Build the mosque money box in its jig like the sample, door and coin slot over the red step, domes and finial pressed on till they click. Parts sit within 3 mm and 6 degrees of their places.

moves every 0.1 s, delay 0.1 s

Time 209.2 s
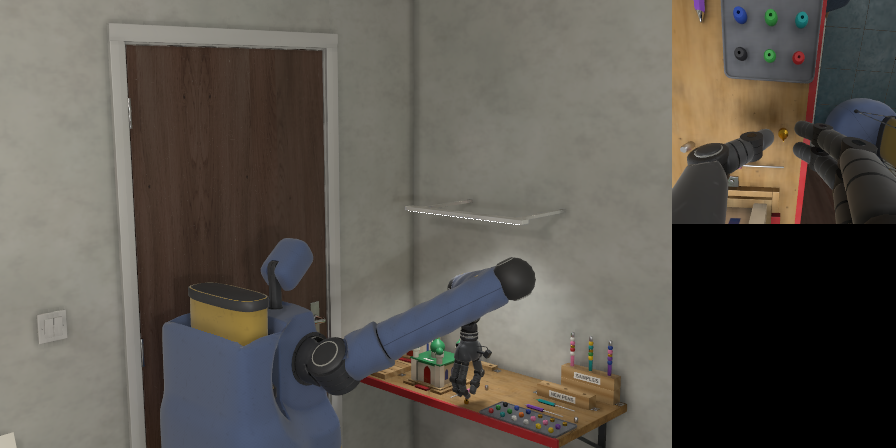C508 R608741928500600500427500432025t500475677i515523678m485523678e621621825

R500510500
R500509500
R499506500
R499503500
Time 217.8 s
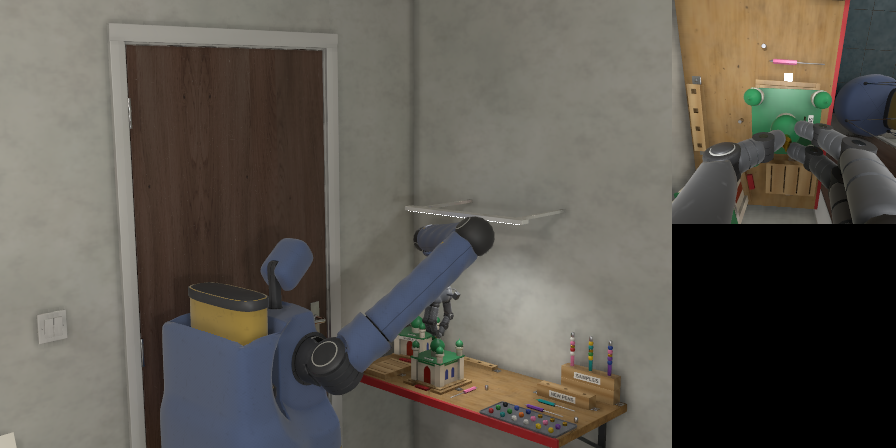C508 R589704980502600502427503432006t500490675i515523678m485515676e600599870

Rt500499500i500501500m500501500
Rt500498500i500503500m500503500
R498498500t500497500i500504500m500504500
R498496500t500496500i500505500m500505500
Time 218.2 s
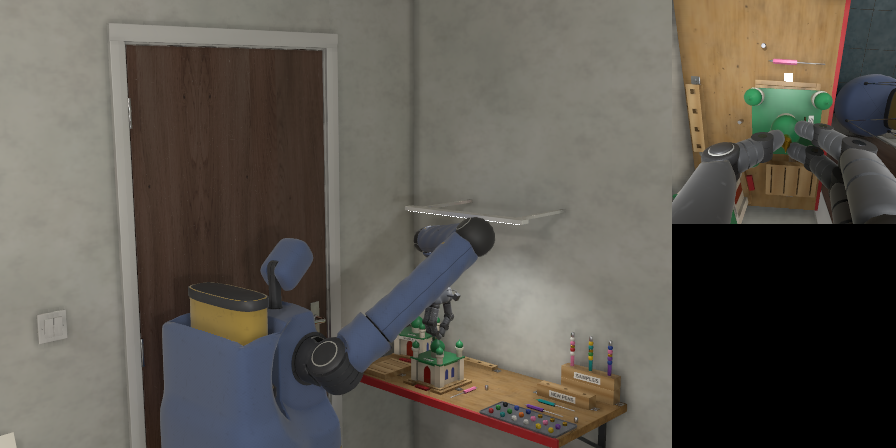C508 R589705980502600502427503432009t500489675i515524678m485516676e601600870

R499494497t500480500i500512500m500514501
R499492492t500474501i500518500m500521502e500497492
R497493482i500514500m500516502e502496484
R493493474i500506500e505497477
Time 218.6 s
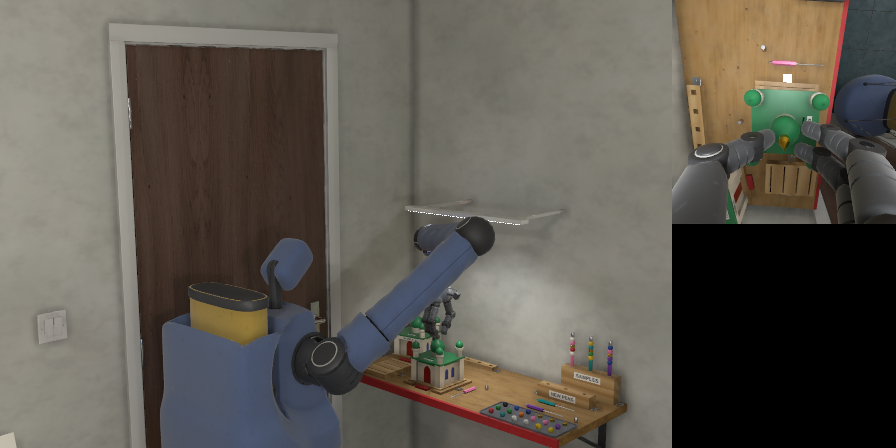C508 R589703979502600502427503432038t500472676i515535678m485529677e600599868

R484491472i500498500e504497477
R475489474499500501500e493487480
R467487477i500497500m500501500e485479483
R462487478e488483484
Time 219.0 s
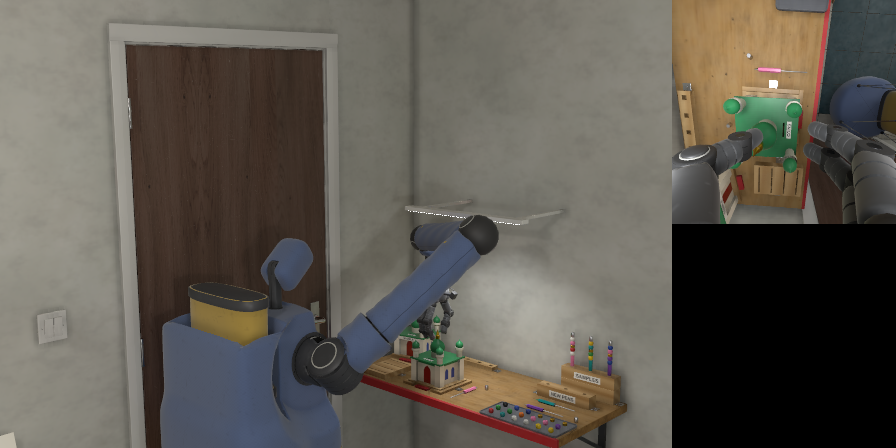C508 R584700967501600502427503432055t500461676i515540678m485537678e600595858

R459487476499500501500e494490485
R458488475e496493486
R461488477499500501500e496494488
R465489481e496496491
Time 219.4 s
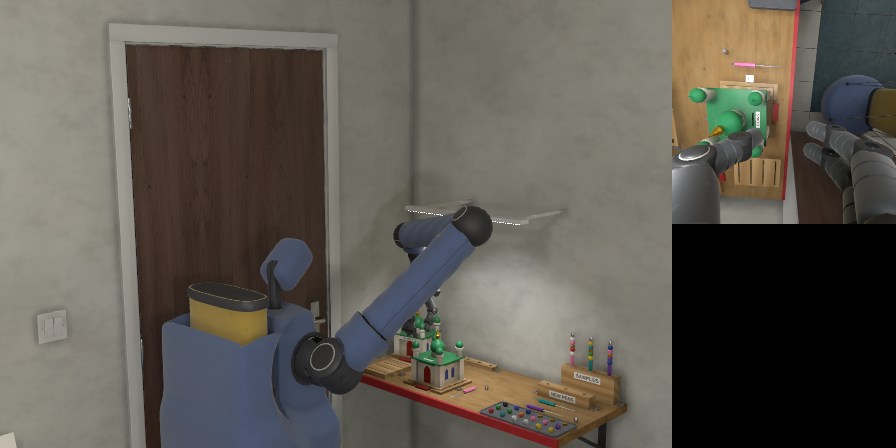C508 R567695958501600501427502432055t500461676i515538678m485538678e595588851

R472492487e498498495
R480495492499500501500e499499498
R489497497
R496498499499500501500
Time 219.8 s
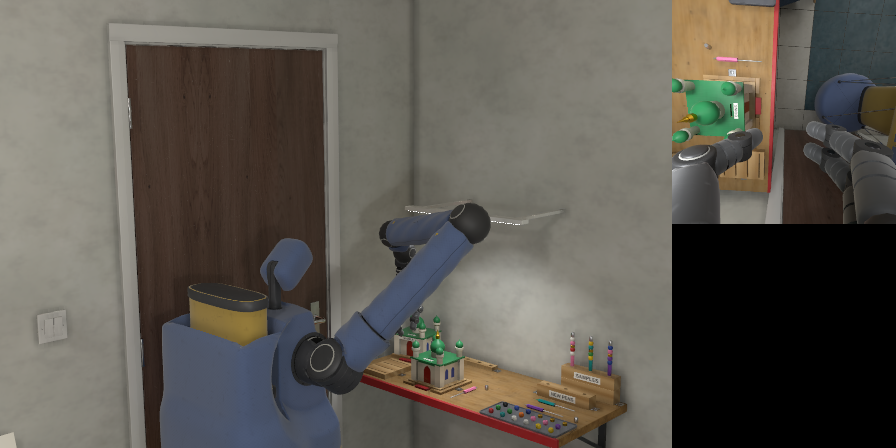C508 R556692951501600501427501432055t500461676i515538678m485538678e593586848

R498499500
hold
hold
hold
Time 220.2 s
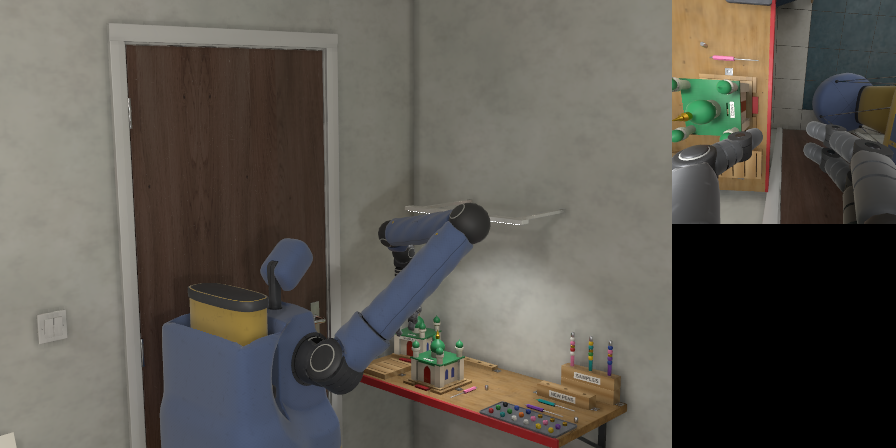C508 R555692951500600500427500432055t500461676i515538678m485538678e593586848

hold
hold
hold
hold
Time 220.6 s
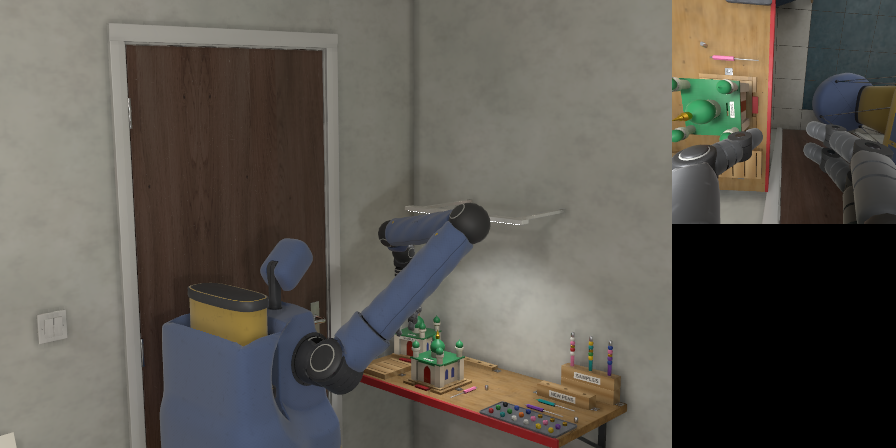C508 R555692951500600500427500431055t500461676i515538678m485538678e593586848

hold
hold
hold
hold
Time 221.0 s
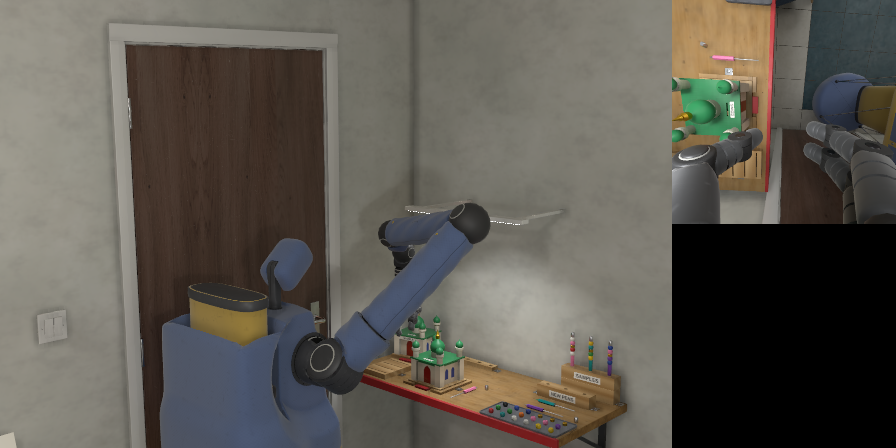C508 R555692951500600500427500431055t500461676i515538678m485538678e593586848

done
